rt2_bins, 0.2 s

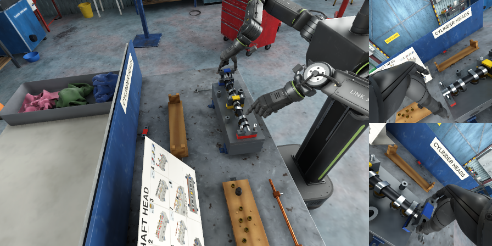R 473 -179 207, 0 -2 -100, 100 -1 0, 47, tips 13 -1 105, 13 80 106, 5 38 53, -8 36 47, -18 35 43. L 444 190 267, 7 -22 -97, -100 -1 -7, 61, tips 13 11 103, 13 -89 104, 5 -37 62, -8 -34 56, -18 -33 50. Base. Camera 712 670 773, 0 -68 -73, -99 9 -9

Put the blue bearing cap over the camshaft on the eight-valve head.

0 128 128 116 128 128 128 155 128 128 128 128 128 128 128 128 128 128 128 128 128 128 128 128 128 128 128 128 128 63 128 128 128 128 128 128 128 128 128 128 128 128 128 128 128 128 128 128
